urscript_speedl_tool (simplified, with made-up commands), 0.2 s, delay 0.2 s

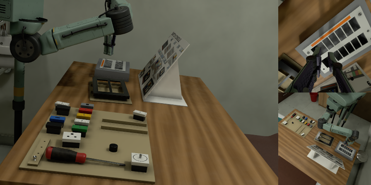R -103 328 1712, 1 100 1, 59 -2 81, 16. Base. Camera 454, 4 29 96, 99 -14 0

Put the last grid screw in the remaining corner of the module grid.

speedl(in_tool([-0.171, -0.220, -0.002, -0.03, 0.01, -0.37]), a=5)
rq_move(222)
set_base([0.000, 0.000, 0.00])
